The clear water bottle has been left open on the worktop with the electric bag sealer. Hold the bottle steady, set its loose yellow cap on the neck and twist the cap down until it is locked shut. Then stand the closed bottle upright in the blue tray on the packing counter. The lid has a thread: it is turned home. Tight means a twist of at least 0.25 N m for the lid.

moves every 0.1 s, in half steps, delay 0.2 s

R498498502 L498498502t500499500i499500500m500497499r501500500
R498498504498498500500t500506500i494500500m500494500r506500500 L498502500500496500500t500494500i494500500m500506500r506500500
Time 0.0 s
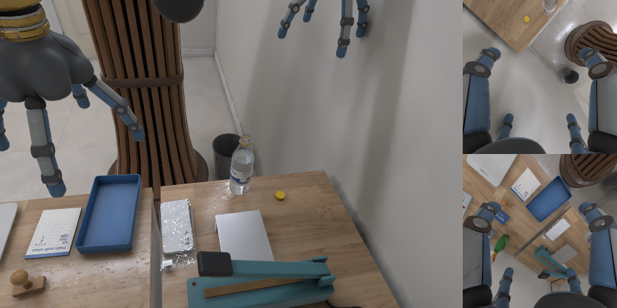C545 R436585342500600500598500518196t500390679i609500679m500609679r391500679e352556389 L564569437500600500402500482195t500610679i610500679m500390679r390500679e476543409

R498500504494496500500t500512500i489500500m500489500r511500500e490492500 L498510496500492500500t500488500i488500500m500512500r512500500e482496498
R498502506488494498500t500511500i489500500m500489500r511500500e476484498 L494522488500484500500t500489500i488500500m500512500r512500500e470488500
R496500508482492498500t500508500i489500500m500489500r511500500e464478500 L488532478500476500500t500492500i489500500m500512500r511500500e458488498
R496502510478490498500t500505500i489500500m500489500r511500500e458474500 L486540474500470498500t500495500i489500500m500512500r511500500e450482504
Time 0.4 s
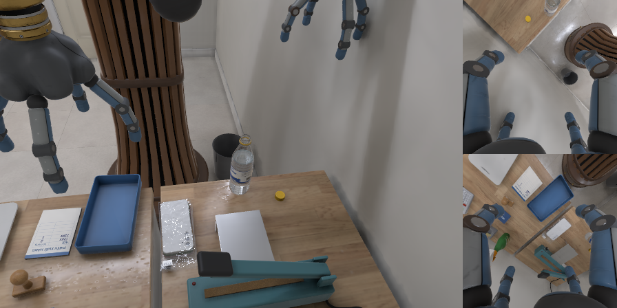C545 R436586342500600497598501520181t500400679i600500679m500600679r400500679e351555389 L564571436500600500402500478182t500600679i600500679m500399679r400500679e474543409

R496504510478488496500t500505500i489500500m500489500r511500500e456474502 L486544470500468498500t500495500i489500500m500512500r511500500e448470502
R496504508478486496500t500506500i496500500m500496500r504500500e454474504 L486546468498466500500t500494500i489500500m500512500r511500500e452462506
R498504508478486498500t500507500i496500500m500496500r504500500e462480504 L488546468498466498500t500493500i489500500m500512500r511500500e458460506
R498504510478488498500t500499500i496500500m500496500r504500500e468492506 L488546468500466498500t500492500i489500500m500512500r511500500e460464508
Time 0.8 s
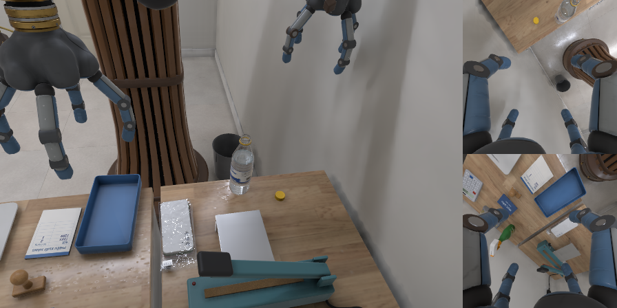C545 R436587343502598481596503527160t500408679i587500679m500587679r413500679e342549390 L562581429499600500410500456159t500592679i586500679m500414679r414500679e465538409

R498506510478488498500t500507501i482500500m500482500r518500500e472506506 L490546468500466498500t500491500i488500500m500512500r512500500e472490504
R498506508476488498500t500502500i499500500m500499500r501500500 L492546468500466498500t500491500i488500500m500512500r512500500e480522502
R500506510476488498500t500506500i496500500m500496500r504500500e488506504 L492550468500466500500t500491500i488500500m500512500r512500500e486534502
R498506510478488498500t500500499i508500499m500508499r492500499e474514508 L494550468498466500500t500491500i488500500m500512500r512500500e488532500
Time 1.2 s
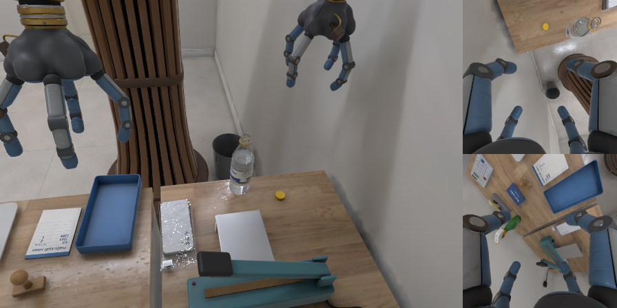C545 R436588344506593464593508536143t500414680i577500679m500577679r423500679e333547391 L560592422500600500426500433133t500581679i572500679m500428679r428500679e458531410

R498508510478488500500e486516506 L496548466498466498500t500491500i488500500m500512500r512500500e490534502
R498504508476488500500e478510508 L496546466498466498500t500489500i488500500m500512500r512500500e492530500
R498508510476488500500 L496550466498466500500t500488500i489500500m500506500r511500500e496532502
R500506510476488498500 L498550466498466500500t500488500i494500500m500505500r506500500e496530502
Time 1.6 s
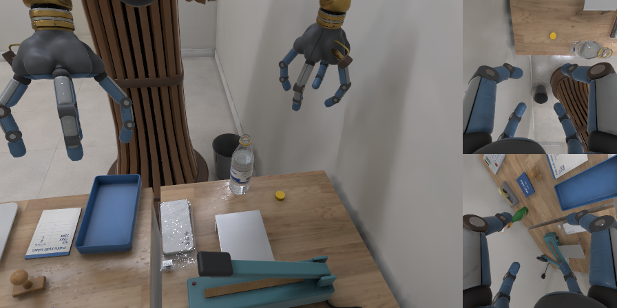C545 R436589345510585449589515542148t500415679i583500679m500583679r417500679e328549392 L558603414500600501446500416107t500569679i558500679m500443679r442500679e455537411

R500508510476488500500 L500550466500466500500t500487500i496500500m500504500r504500500e498530502
R500510510474488500500e484526508 L500552466500466500500t500497499i495500499m500505499r505500499e504526502
R500508508474488500500e482540512 L502552464498466498500t500491497i484500495m500517495r516500495
R500508510474488502500e484530510 L502552462498466498500t500496500i501500500m500501500r499500500e502542504
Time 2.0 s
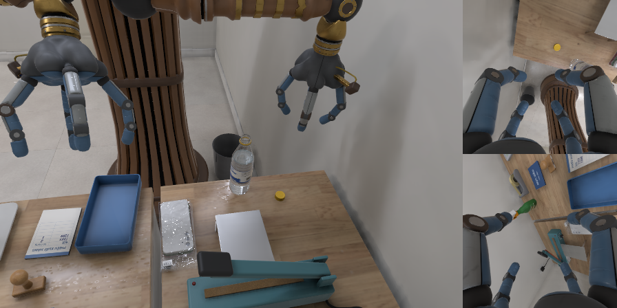C545 R436591346515574435585523547149t500415679i584500678m500584678r416500678e322550394 L558614406500600501470501405084t500553679i549500679m500450679r451500679e455544411

R500508510472490502500e482514510 L502550462498466500500t500493499i495500499m500505499r505500499e508548502
R500510510472488502500 L500556466498466500500t500500501i508500502m500492502r492500502e512536502
R502510512472488502500 L500556466498466500500
R502512512470488504500 L496558466498466498500
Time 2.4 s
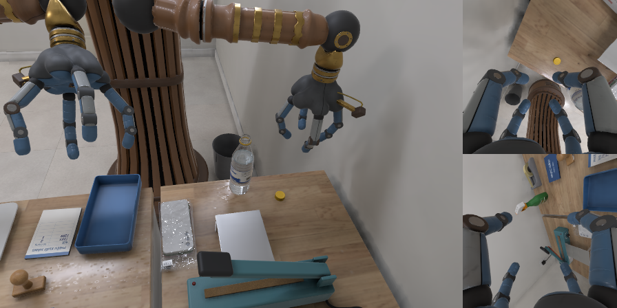C545 R436593347521560423581534548150t500415679i584500678m500584678r416500678e318556396 L559626397500600501497501400071t500547678i543500677m500457677r457500677e456551412

R502514512468488504500 L490560466498466498500m500498501
R504516512466490504500 L482560468498468500500
R504516512466490506500 L476560472498470500500e494522506
R506516514468490506500 L470560476498470498500e484520508
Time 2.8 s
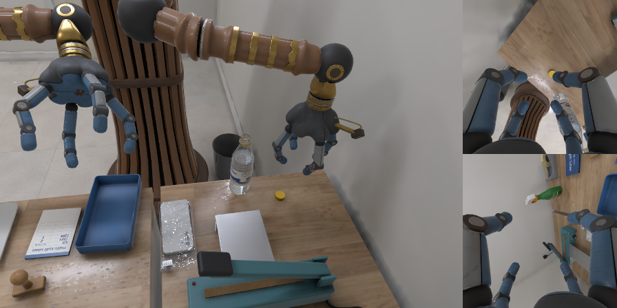C545 R437595348526544414576545547150t500415679i584500678m500584678r416500678e315559398 L558638389500600501520501402078t500549678i548500678m500452678r452500678e456557412

R506514512470492506500 L462556480500472498500
R506512512476496506500 L464544486500478500500
R504508508482498504500 L474532492498486500500
R502504506490498502500 L486518496498492500500
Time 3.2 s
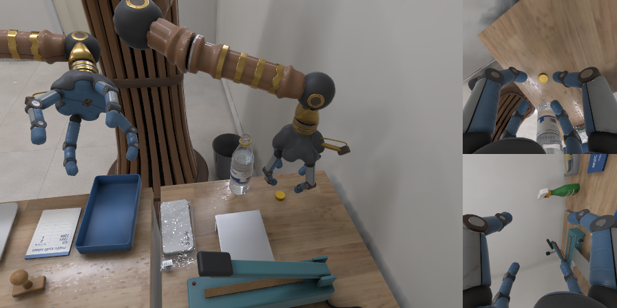C545 R438598350531522408570561538150t500415679i584500678m500584678r416500678e315562399 L550653383500600501544501410078t500549679i548500679m500451679r452500679e453562414

hold
hold
hold
hold
hold
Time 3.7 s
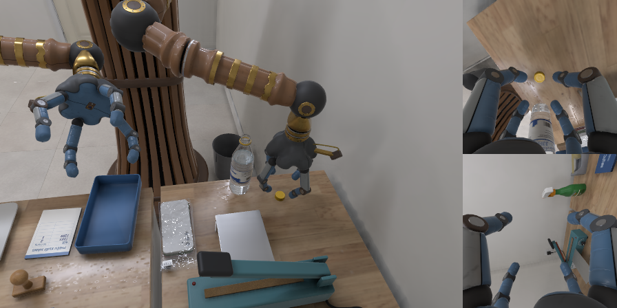C545 R438599351532517407568564535150t500415679i584500678m500584678r416500678e316563399 L547656382500600500549500413078t500549678i548500679m500451679r452500679e451564415

L502498504
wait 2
Lm500501500
L500506502t500495500i495500500m500506500r505500500
L502518502t500489500i489500500m500512500r511500500
L506534502t500489500i489500500m500512500r511500500
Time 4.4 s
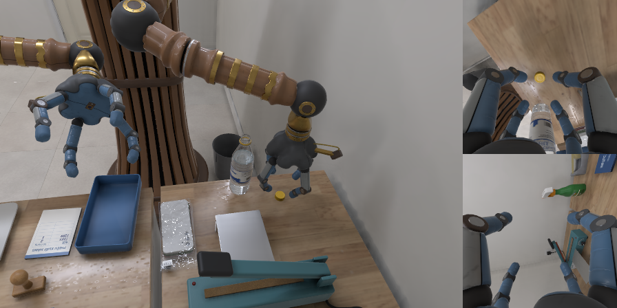C545 R438599351532517407568564535150t500415679i584500678m500584678r416500678e316563399 L547656382500600500549500413078t500549679i548500679m500451679r452500679e451564415

L508544502t500498499i496500499m500505498r504500499
L506546502t500491497i486500495m500515494r514500495e514522504
L502540502t500497500i497500500m500502500r503500500
L500530502t500494498i492500497m500508497r508500497
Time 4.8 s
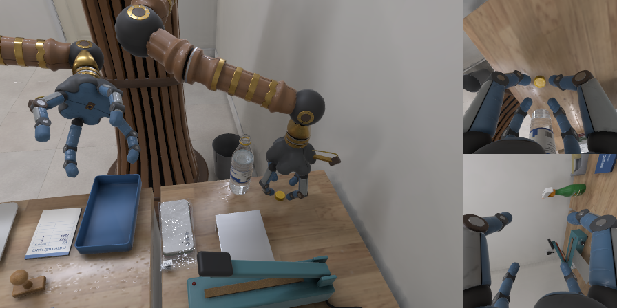C545 R438599351532517407568564535150t500415679i584500678m500584678r416500678e316563399 L548663382500600500549500413056t500538678i538500678m500463679r462500678e453568416

L500520502t500503502i504500503m500495503r496500503
L500514502t500499500i498500500m500502500r502500500
L500512504t500493497i489500496m500510496r511500496
Lt500501500i500500501m500499500r500500501
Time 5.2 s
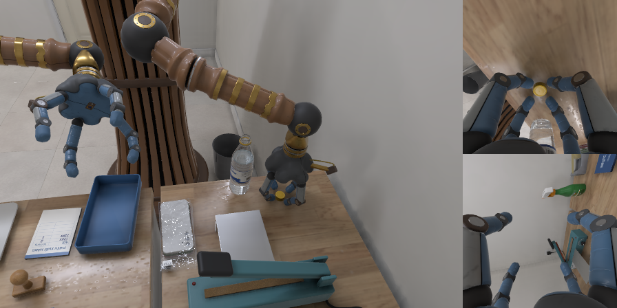C545 R438599351532517407568564535150t500415679i584500678m500584678r416500678e316563399 L549671382500600500549500413044t500534677i531500676m500470676r469500676e455571416

R502498502 L500504504t500503503i506500503m500493503r494500503
Lt500507504
Lt500506504i508500503m500494503r492500503
Lt500502502i501500502m500499502r499500502
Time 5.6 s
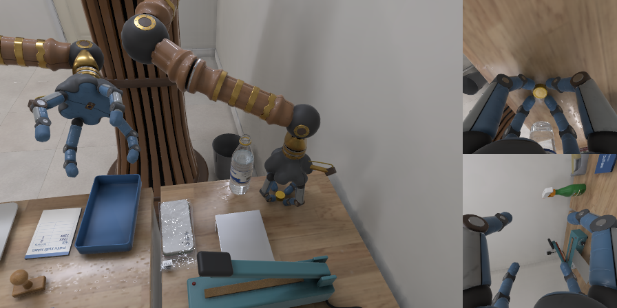C545 R438599351532517407568564535150t500415679i584500678m500584678r416500678e316563399 L549672382500600500549500413039t500530676i527500676m500472676r473500676e455572417

L500502502t500497501i498500501m500502501r502500501
L500500502t500496501i496500501m500503501r504500501
Lt500495500i495500500m500505500r505500500
Lt500495500i495500500m500505500r505500500
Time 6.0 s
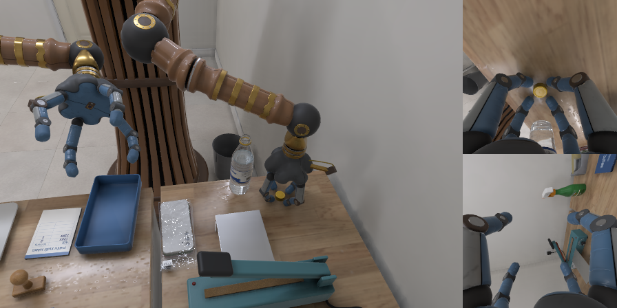C545 R438599351532517407568564535150t500415679i584500678m500584678r416500678e316563399 L549671382500600500549500413045t500532679i532500679m500468679r468500679e455571417

Lt500495500i494500500m500505500r506500500
Lt500495500i495500500m500505500r505500500
Lt500495500i495500500m500505500r506500500
R502500504 Lt500499500i499500500m500506500r501500500
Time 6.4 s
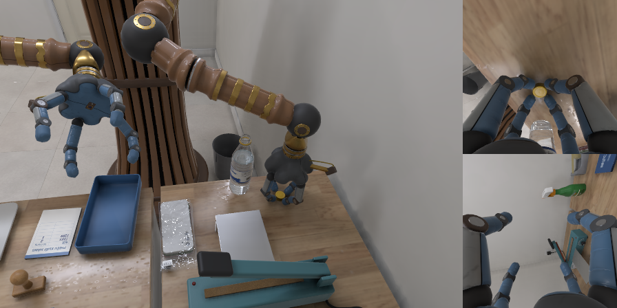C545 R438599351532517407568564535150t500415679i584500678m500584678r416500678e316563399 L549671382500600500549500413033t500526679i526500679m500473679r474500679e454571417

R506506514498500500500 Lt500492496i488500494m500512494r512500494
R512516530 L502500502t500484490i476500486m500523486r523500486
R524532550496500502500e540534496 L502490502t500477486i468500479m500531479r532500479
R534544566494500502500e558544494 L502474504t500479487i469500480r530500480
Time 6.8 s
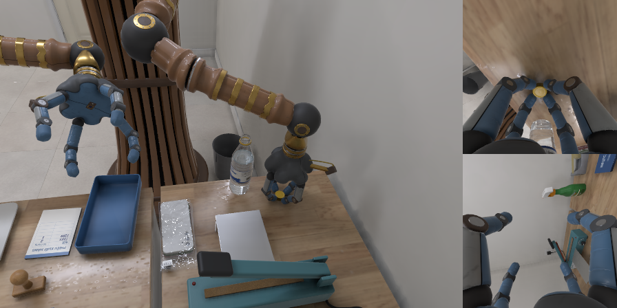C545 R439599352532516407568564535150t500415679i584500678m500584678r416500678e317564399 L548671382500600500549500413027t500523679i524500679m500477680r477500679e454571417

R540550576494500502500 L500456502500496500500m500529481r530501481
R544552578494502502500 L500442502500492500500i470499481
R550552576494502502500 L500422502500490500500e494456490
R556552574494500500500 L500406502500490500500e492444488
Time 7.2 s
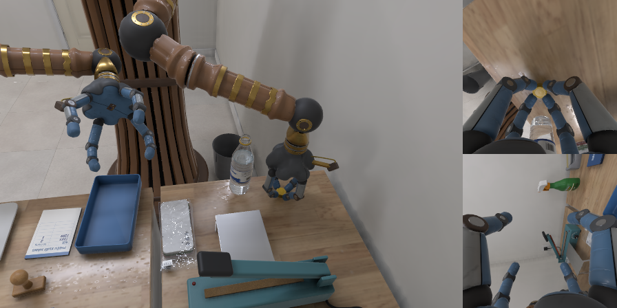C545 R445608365532514406567566533150t500415679i584500678m500584678r416500678e328573398 L549666382500600500550500413025t500522678i522501678m500478678r478499678e453569416

R560552572494500500500 L500400502500488500500e496444488
R562552570494500502500 L498400502502486500500e496446490
R566550564496500502500 L498396502502484502500
R570548560 L498398502502484502500
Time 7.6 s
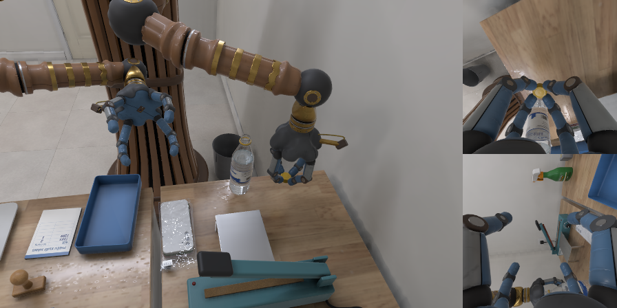C545 R456618379532510406567568530150t500415679i584500678m500584678r416500678e346587400 L549650382500600499556499417025t500522678i522500678m500478678r478499678e450558414

R574546558498500500500e566578554 L490400504502484500500
R576544556496500500500e546604580 L478402506500484500500
R578544552e538608596 L458408512500482500500r529502482
R580542546498500500500e542594598 L440420516502480500500
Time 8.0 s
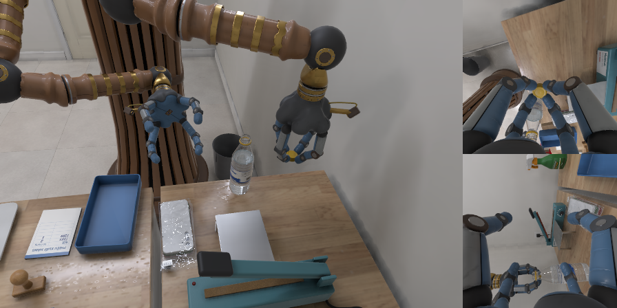C545 R473630394531508405567569527150t500415679i584500678m500584678r416500678e365602409 L548625382500600500566500425025t500522678i522500678m500478678r478499678e448546413

R582540542e560560578 L422440520502480502500
R586538538498498500500 L412460522502482502500
R588534532e544504522 L412478522502486500500e424490532
R582530526e576500534 L420490520502488500500e432494532
